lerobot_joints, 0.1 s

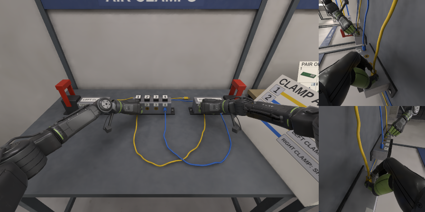R joints 92 37 -124 57 8 27 21, 706 -242 55, 81 3 -59, -4 100 -1, 2, tips 21 35 123, 16 58 125, 7 45 63, -10 43 56, -22 42 51. L joints 67 30 -70 61 106 -32 -109, 704 120 52, 80 -8 -59, 11 99 0, 0, tips 21 -38 123, 16 -61 125, 7 -45 63, -10 -43 56, -22 -42 50. Torso joints 370. Base. Head 0 37. Camera 102 -1 533, 80 0 -60, 0 -100 0
{"right_j1.pos": 91.5, "right_j2.pos": 37.4, "right_j3.pos": -123.6, "right_j4.pos": 56.8, "right_j5.pos": 8.3, "right_j6.pos": 27.4, "right_j7.pos": 20.9, "right_grip.pos": 2, "right_thumb_x.pos": 21.1, "right_thumb_y.pos": 35.0, "right_thumb_z.pos": 123.4, "right_index_x.pos": 15.8, "right_index_y.pos": 58.1, "right_index_z.pos": 125.0, "right_middle_x.pos": 6.8, "right_middle_y.pos": 44.9, "right_middle_z.pos": 62.8, "right_ring_x.pos": -9.8, "right_ring_y.pos": 43.1, "right_ring_z.pos": 56.2, "right_little_x.pos": -22.0, "right_little_y.pos": 41.6, "right_little_z.pos": 50.7, "left_j1.pos": 66.9, "left_j2.pos": 29.8, "left_j3.pos": -70.4, "left_j4.pos": 60.6, "left_j5.pos": 105.6, "left_j6.pos": -32.2, "left_j7.pos": -108.9, "left_grip.pos": 0, "left_thumb_x.pos": 20.6, "left_thumb_y.pos": -37.7, "left_thumb_z.pos": 123.0, "left_index_x.pos": 15.6, "left_index_y.pos": -60.7, "left_index_z.pos": 125.4, "left_middle_x.pos": 7.0, "left_middle_y.pos": -44.7, "left_middle_z.pos": 62.8, "left_ring_x.pos": -9.8, "left_ring_y.pos": -43.1, "left_ring_z.pos": 55.7, "left_little_x.pos": -21.6, "left_little_y.pos": -42.1, "left_little_z.pos": 50.4, "t1.pos": 369.9, "forward.pos": 0.0, "left.pos": 0.0, "turn_left.pos": 0.0, "pan.pos": -0.1, "tilt.pos": 37.3}

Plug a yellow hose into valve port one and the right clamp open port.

{"right_j1.pos": 91.9, "right_j2.pos": 38.1, "right_j3.pos": -123.3, "right_j4.pos": 58.6, "right_j5.pos": 8.2, "right_j6.pos": 25.3, "right_j7.pos": 20.7, "right_grip.pos": 0, "right_thumb_x.pos": 20.1, "right_thumb_y.pos": 35.0, "right_thumb_z.pos": 123.4, "right_index_x.pos": 15.9, "right_index_y.pos": 57.1, "right_index_z.pos": 125.0, "right_middle_x.pos": 6.8, "right_middle_y.pos": 45.0, "right_middle_z.pos": 62.8, "right_ring_x.pos": -9.9, "right_ring_y.pos": 43.3, "right_ring_z.pos": 56.1, "right_little_x.pos": -21.6, "right_little_y.pos": 41.1, "right_little_z.pos": 51.4, "left_j1.pos": 67.0, "left_j2.pos": 30.6, "left_j3.pos": -71.1, "left_j4.pos": 62.3, "left_j5.pos": 104.1, "left_j6.pos": -30.5, "left_j7.pos": -106.6, "left_grip.pos": 0, "left_thumb_x.pos": 19.6, "left_thumb_y.pos": -37.7, "left_thumb_z.pos": 123.0, "left_index_x.pos": 15.6, "left_index_y.pos": -59.7, "left_index_z.pos": 125.4, "left_middle_x.pos": 7.0, "left_middle_y.pos": -44.8, "left_middle_z.pos": 62.8, "left_ring_x.pos": -10.0, "left_ring_y.pos": -43.3, "left_ring_z.pos": 55.4, "left_little_x.pos": -20.9, "left_little_y.pos": -41.7, "left_little_z.pos": 51.0, "t1.pos": 369.9, "forward.pos": 0.4, "left.pos": 0.0, "turn_left.pos": 0.0, "pan.pos": -0.1, "tilt.pos": 37.3}
